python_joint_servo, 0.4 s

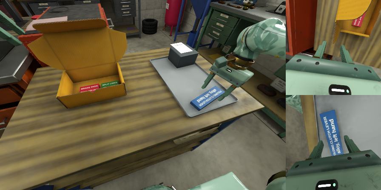R joints 124 86 -103 118 139 -108 -39, 425 -380 48, -5 20 -98, 96 27 1, 68. L joints 119 32 -69 54 132 -126 -23, 692 272 234, 24 -21 -95, -97 -1 -24, 45. Torso joints 173. Base. Head -16 50. Camera 219 -21 379, 62 -18 -77, -27 -96 0
right.servo_j([2.161, 1.493, -1.804, 2.054, 2.421, -1.880, -0.687])
right.gripper.move(0.068)
left.servo_j([2.081, 0.558, -1.203, 0.939, 2.311, -2.191, -0.403])
left.gripper.move(0.045)
torso.move(0.173)
base.move(0.000, 0.000, 0.000)
head.move(-0.279, 0.872)

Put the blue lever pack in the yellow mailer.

right.servo_j([2.094, 1.489, -1.826, 2.061, 2.326, -1.776, -0.752])
head.move(-0.277, 0.872)
